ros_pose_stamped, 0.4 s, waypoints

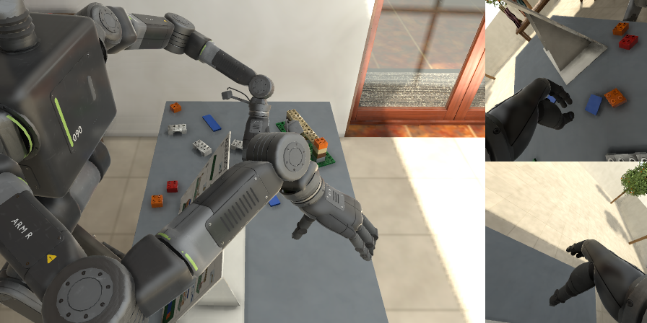R 568 -146 1094, 0 0 -100, 100 0 0, 96, tips 15 -12 123, 21 106 124, 4 106 125, -13 107 122, -28 104 102. L 365 320 826, 0 0 -100, 1 100 0, 14, tips 15 -33 124, 23 -62 126, 6 -61 125, -10 -41 63, -21 -40 57. Base. Camera 478 -599 1688, -11 72 -69, 99 15 0
right_pose: {position: {x: 0.5683, y: -0.1461, z: 1.0942}, orientation: {x: 0.706, y: 0.708, z: -0.001, w: 0.001}}
right_gripper: {position: 0.0960}
right_thumb: {thumb_x: 0.0149, thumb_y: -0.0121, thumb_z: 0.1231}
right_index: {index_x: 0.0211, index_y: 0.1057, index_z: 0.1242}
right_middle: {middle_x: 0.0040, middle_y: 0.1063, middle_z: 0.1253}
right_ring: {ring_x: -0.0125, ring_y: 0.1067, ring_z: 0.1216}
right_little: {little_x: -0.0282, little_y: 0.1044, little_z: 0.1022}
left_pose: {position: {x: 0.3650, y: 0.3205, z: 0.8262}, orientation: {x: -0.004, y: -1.000, z: -0.002, w: 0.002}}
left_gripper: {position: 0.0141}
left_thumb: {thumb_x: 0.0150, thumb_y: -0.0326, thumb_z: 0.1243}
left_index: {index_x: 0.0235, index_y: -0.0618, index_z: 0.1255}
left_middle: {middle_x: 0.0061, middle_y: -0.0615, middle_z: 0.1251}
left_ring: {ring_x: -0.0100, ring_y: -0.0410, ring_z: 0.0632}
left_little: {little_x: -0.0213, little_y: -0.0397, little_z: 0.0572}
base: {forward: 0.0000, left: 0.0000, turn_left: 0.000}

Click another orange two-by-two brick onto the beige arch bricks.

right_pose: {position: {x: 0.5671, y: -0.1459, z: 1.0949}, orientation: {x: 0.707, y: 0.707, z: -0.001, w: 0.000}}
right_thumb: {thumb_x: 0.0149, thumb_y: -0.0120, thumb_z: 0.1231}
left_pose: {position: {x: 0.3009, y: 0.3301, z: 0.8276}, orientation: {x: -0.004, y: -1.000, z: -0.002, w: 0.004}}
left_gripper: {position: 0.0589}
left_thumb: {thumb_x: 0.0150, thumb_y: -0.0081, thumb_z: 0.1242}
left_index: {index_x: 0.0235, index_y: -0.0855, index_z: 0.1256}
left_middle: {middle_x: 0.0061, middle_y: -0.0853, middle_z: 0.1250}
left_ring: {ring_x: -0.0100, ring_y: -0.0400, ring_z: 0.0658}
left_little: {little_x: -0.0212, little_y: -0.0394, little_z: 0.0587}
base: {forward: -0.0004, left: 0.0001, turn_left: 0.000}
